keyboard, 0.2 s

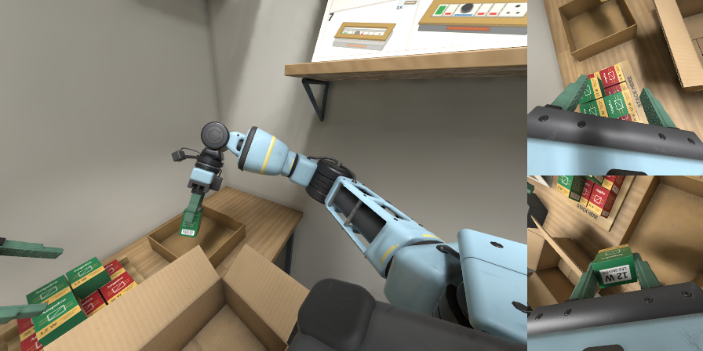R -185 291 366, -31 85 -42, -17 38 91, 53. L -371 286 189, 42 76 50, 45 31 -84, 84. Base. Camera 469, 0 44 90, 100 0 0

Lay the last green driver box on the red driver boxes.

R> a20 r8 s23 k3 q5 j2 x10 L> d2 r9 i3 e6 l2
